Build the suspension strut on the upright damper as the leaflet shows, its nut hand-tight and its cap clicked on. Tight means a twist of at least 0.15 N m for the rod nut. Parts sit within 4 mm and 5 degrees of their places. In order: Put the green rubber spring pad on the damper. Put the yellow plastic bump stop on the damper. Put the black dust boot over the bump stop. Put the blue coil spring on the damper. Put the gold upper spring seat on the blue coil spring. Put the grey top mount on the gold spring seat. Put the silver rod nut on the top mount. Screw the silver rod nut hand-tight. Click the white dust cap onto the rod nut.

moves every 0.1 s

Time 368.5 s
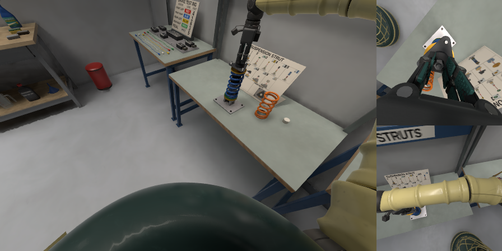C550 R575583438500600500534500594028e620511328

R500500499499448500500
R499500500499448500500e508514503
R499500500500448501500
R500501500500448501500
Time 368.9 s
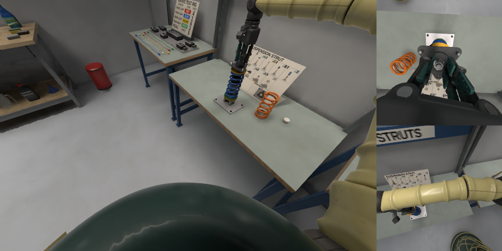C550 R575583438501600500466500594028e624517329

R500499500500448500500e506512502
R499499500500448500500
R499500500500448500500e506512502
R500500499500448500500
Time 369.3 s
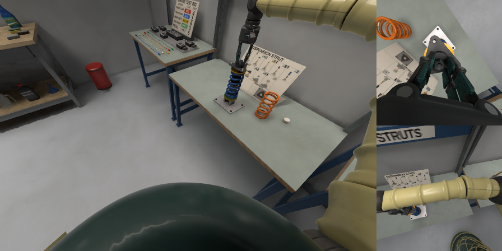C550 R575583438500600500406500533028e627522330

R500501499500449500500e506515504
R499500500500465500500
Re502508503
R499499500500498500500
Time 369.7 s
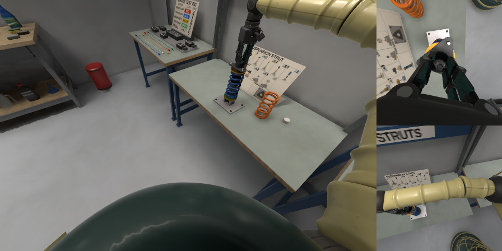C550 R575583438501600500401501483028e628527331

hold
R499499500500502500472
R499499500500518500500
R499500500500538500500e493485498
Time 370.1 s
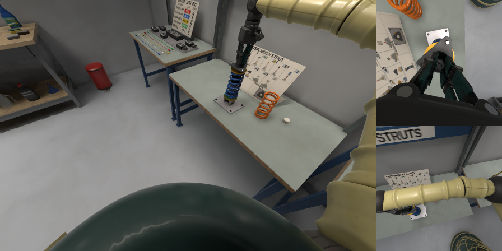C550 R575583438500600500400500494016e628526331

R499499500500550500500
R500499500500553500500
R500499500500552499500
R500499500500552499500
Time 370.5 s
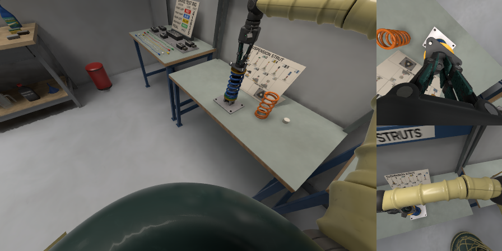C550 R576583438500600500424500565015e625519330

R499499500500552499500
R499499500500552499500e492487498
R499499500500552499500
R499499500500552499500
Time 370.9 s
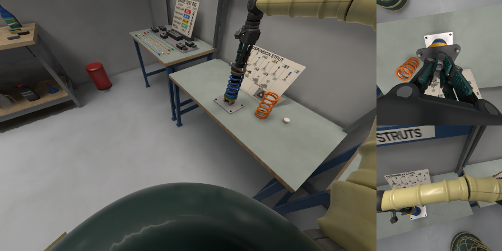C550 R575584438500600500492500600015e621513328

R499499500500553499500e490487498
R500499500500554499500
R500499500500554499500
R500499500500554499500e486485498
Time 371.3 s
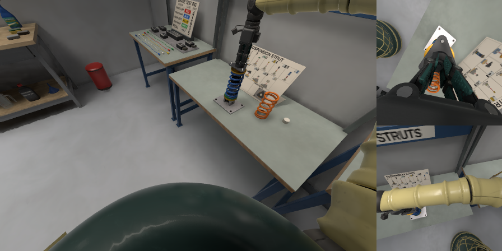C550 R575584438500600500567500574015e616506328

R499499500500555499500
R499499500500555499500e484485498
R499499500500554499500
R499498500500555499500
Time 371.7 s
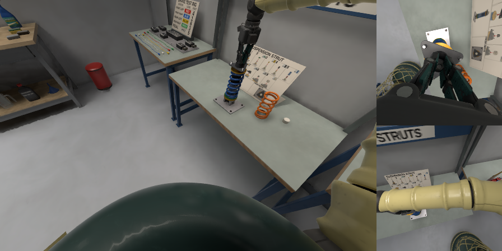C550 R576584438500600500599500511015e610500327

R500498500500555499500e481484498
R499498500500554499500
R500498500500554499500e478485498
R499498500500555499500
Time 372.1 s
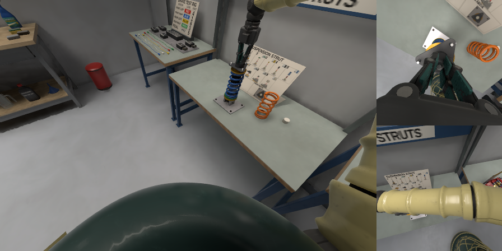C550 R576584438499600500568500427015e601493326

R499498500500555499500e474486499
R499498500500554499500
R499498500500554499500e472487499
R499498500500555499500
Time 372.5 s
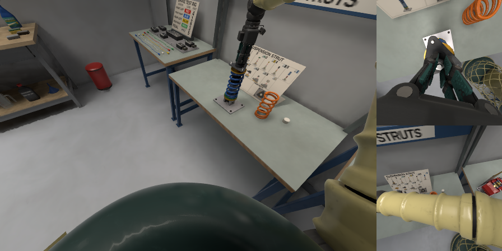C550 R576584438499600500492500400015e590488326

R499498500500546499500
R499498500500525499500
hold
hold
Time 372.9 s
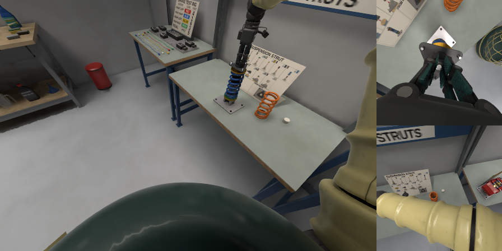C550 R576584438500600500451500413015e582485326

R499498500500477500513e516505500
R499498500500454500500
R501500499500445500500e530511500
R501501500500445500500
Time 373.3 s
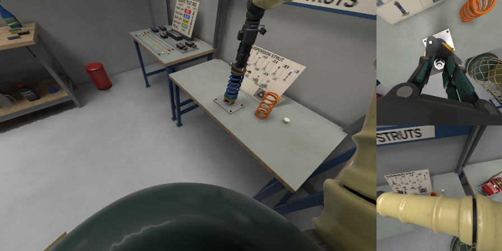C550 R576583438500600500503500400028e591488325

R500500500500445500500e528514501
R499500500499445500500
R500500499499445500500e525516502
R500500500500446500500
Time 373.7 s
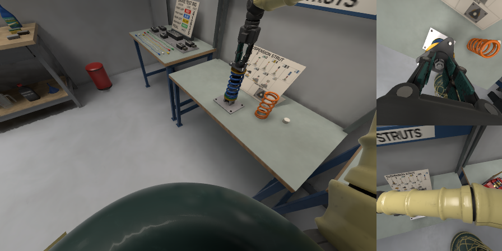C550 R576583438501600500576499435028e602494326

R500500500500446501500
R499499500499445501500e521517502
R499500500499445500500
R500501500500446500500e518517502
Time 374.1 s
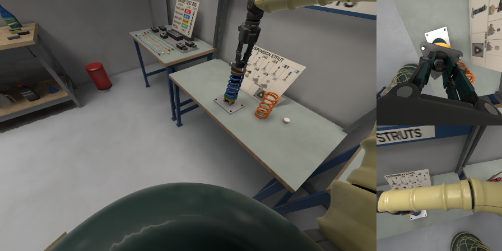C550 R575583438500600499599500513028e611501327

R500500499500446501500
R500500499500446501500
R500500500500445500500e513515503
R499500500500445500500
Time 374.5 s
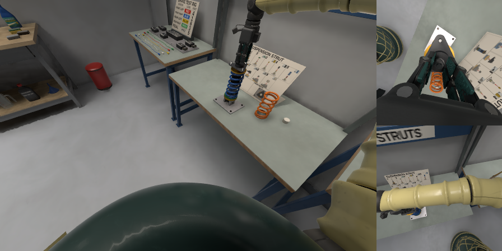C550 R576583438500600500558500581028e618508328

R499500500500446500500e512516503
R499500500500448500500
R500500500500448500500
R499500500500448500500e509514502
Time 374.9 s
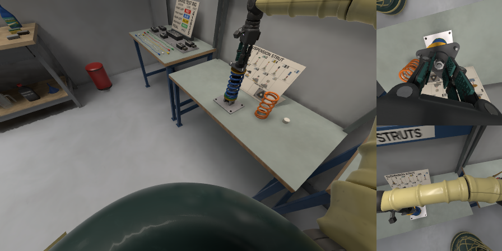C550 R576584438500600500482500598028e622514328

R499500500500448500500
R500500500499449501500
R499500500499448501500e507514503
R499499499500448500500
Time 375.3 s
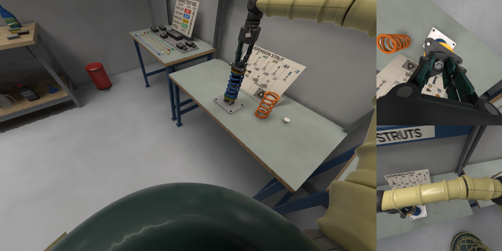C550 R575583438500600500417500556028e625519330

R500500499500448500500
R500499500500448500500e506513502
R499500500500459500500e508518503
R500501500500480500500
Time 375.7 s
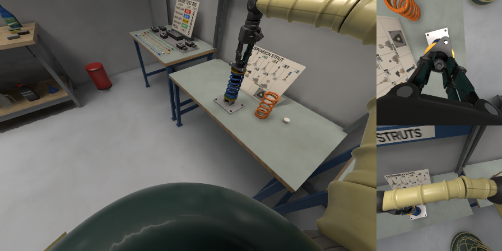C550 R576583438500600500401500487028e628525331

hold
hold
hold
hold
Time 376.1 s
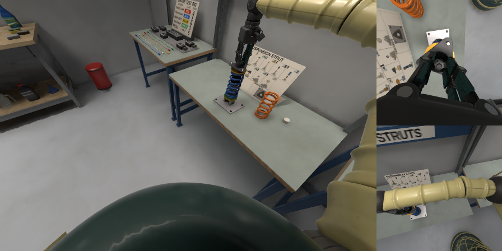C550 R576583438501600500401500483028e628526331

R500500500500522500472
R499500500500544500500
R499499500500552500500e490478496
R500499500500553500500
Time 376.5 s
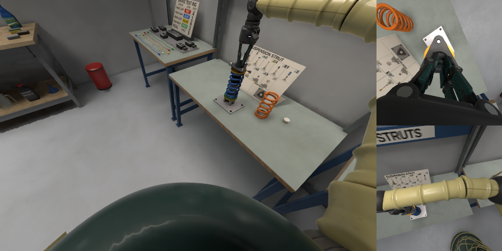C550 R575584438500600500406500534015e626521330

R500499500500552499500
R500499500500552499500e492487498
R500499500500552499500
R500499500500552499500e491487498
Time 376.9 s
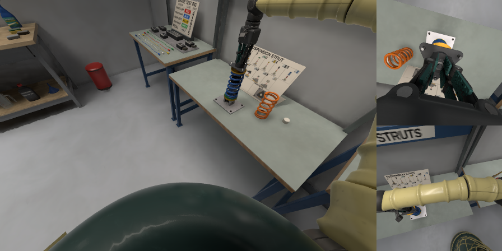C550 R576584438499600500458500591015e622514329

R499499500500552499500
R499499500500552499500e489486498
R500499500500553499500
R500499500500553499500e488486498
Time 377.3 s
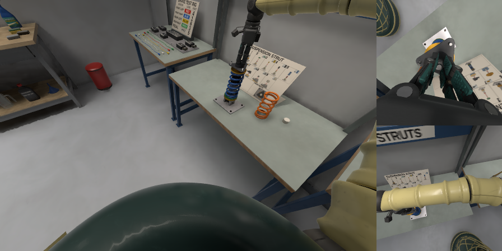C550 R576584438499600500536500593015e618508328

R500499500500554499500
R500499500500555499500
R500499500500555499500e484485498
R500499500500555499500
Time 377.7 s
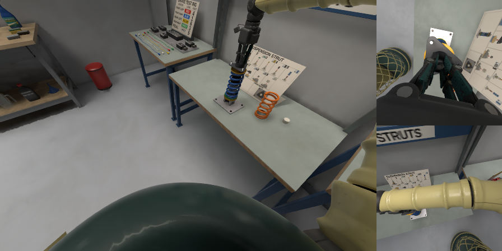C550 R576584438500600500593500537015e612501327

R500499500500555499500
R500499500500554499500e480484499
R500499500500554499500
R500499500500555499500e477485499
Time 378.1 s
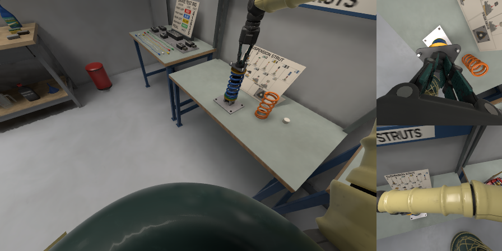C550 R576584438499600500590501457015e603495326

R500499500500555499500
R499499500500555499500
R499499500500555499500e472487500
R499499500500554499500
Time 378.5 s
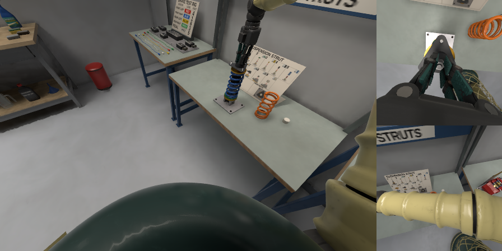C550 R576584438499600500528500404015e593489326

R500499500500554499500
R500499500500554499500e469491501
R500499500500542499500
R500499500500521499500
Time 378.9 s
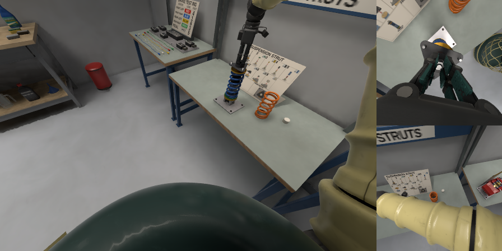C550 R576584438500600500456500410015e581485326

hold
R500500500500498500500
hold
hold
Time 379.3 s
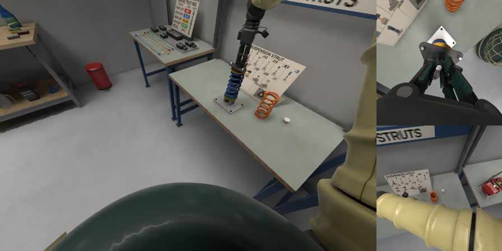C550 R576584438500600500453500412015e580484326

hold
hold
R500500500500505500500
R500500500500510500500
R500500500500509500500
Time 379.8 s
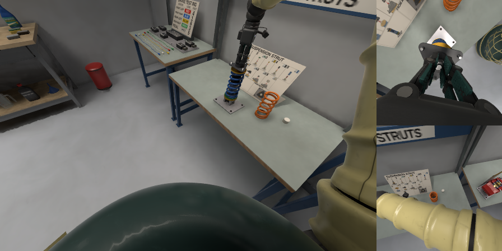C550 R576584438500600500447500415016e579484326

hold
hold
R500500500500501500524
hold
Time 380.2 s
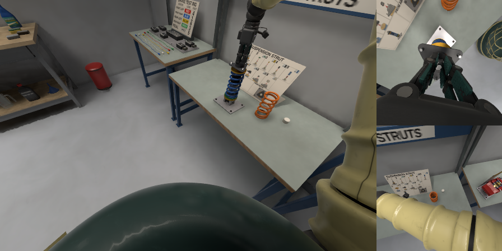C550 R576584438500600500445500417018e578484326

hold
hold
hold
hold
R500494499500500500516
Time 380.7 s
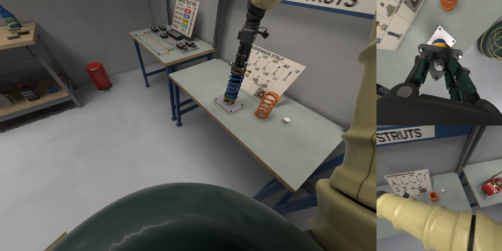C550 R576584438500600500444500417040e578484326

R503489497
R513486492
R524488487501499499500
R536497481500496500500e525491483
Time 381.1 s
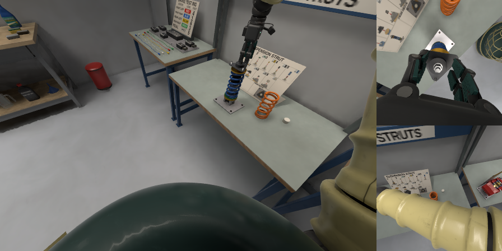C550 R582579434500600501445501417056e581481322

R543507477500494500500e534495483
R547514476500492500500e536497483
R545517476499491500500e534499485
R543519477500491499500e533502486
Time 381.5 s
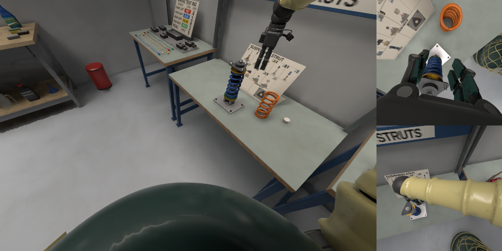C550 R601584424500600500455500411056e596479314

R543522477500491499500e533504486
R544523477500491500500
R543523477500490500500
R542524477499490499500
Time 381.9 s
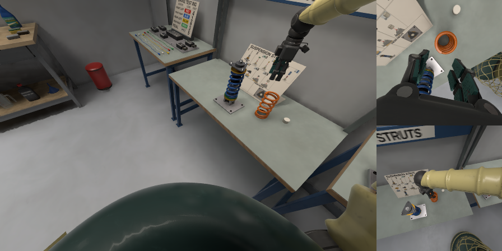C550 R620595414500600501468501405056e610481308

R541525478499491499500e532511489
R540528479500491500500
R540531479500491500500
R538533479500491500500
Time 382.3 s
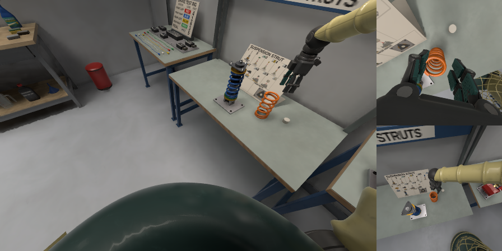C550 R637607405500600500482500402056e624487303

R534535481500491499500e529519493
R532537483500491499500
R530541484500490500500
R525545486500491500500
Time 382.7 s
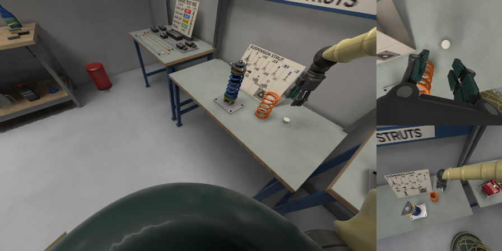C550 R652624397500600500497500400056e637496301

R520545489500492499500e518526505
R513541493500494499500e515525507
R507535496500496500500
R503525498
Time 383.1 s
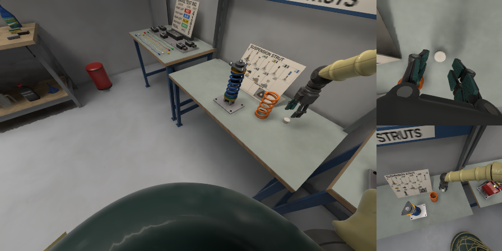C550 R658643393500600500506500400056e643507304

R500514499
R499505500
hold
hold
hold
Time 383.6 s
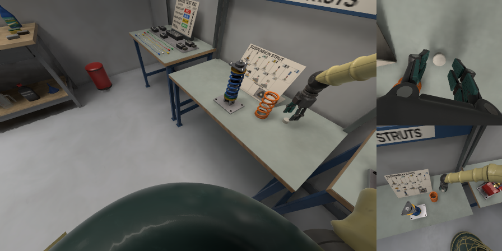C550 R659647393500600500506500400056e643509305

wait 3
R499499499
hold
R499498500
hold
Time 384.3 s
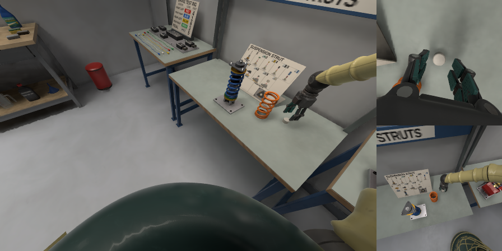C550 R658647393500600500506500400056e643509305

hold
R499504500
R499508500
R499514500
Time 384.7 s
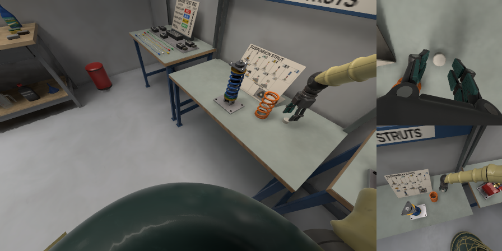C550 R658648393500600500506500400056e643510306

R499517500
R499519499e502511506
R499517499e503510505
R499512499e502507504
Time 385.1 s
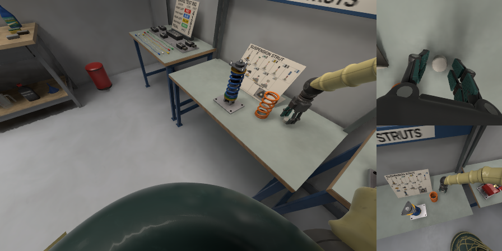C550 R658656393500600500506500400056e644514309

R500508500e501505503
Re500503501
hold
hold
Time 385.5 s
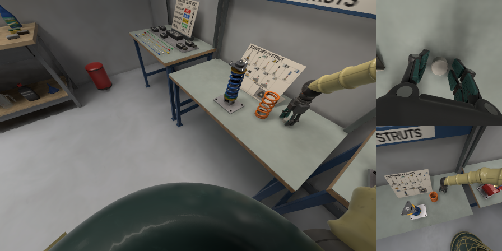C550 R658658393500600500506500400056e644515310

hold
hold
R499500500500500500464
hold
hold
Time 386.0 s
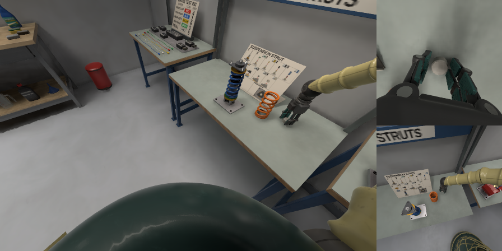C550 R658658393500600500506500400035e644515310

hold
hold
hold
R499494499
R499487499
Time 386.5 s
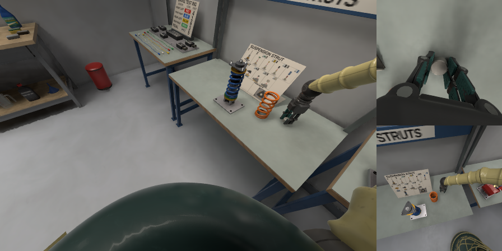C550 R658658393500600500506500400033e644515310

R499476500
R498466501e498481488
R495456502e496476484
R493449503e494474483
